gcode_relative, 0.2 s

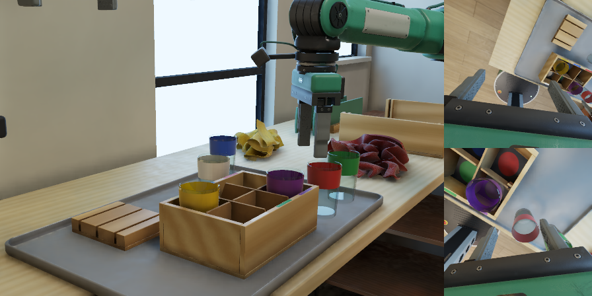R 438 -302 136, 0 0 -100, 53 -85 0, 74. L 602 91 355, 0 0 -100, 0 -100 0, 110. Base. Camera 255 534 331, 37 -90 -23, -92 -38 1

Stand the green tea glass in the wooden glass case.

T1 G91 G1 X-13.1 Y-44.0 Z-1.0
T2 G91 G1 X-0.1 Y-0.3 Z0.1
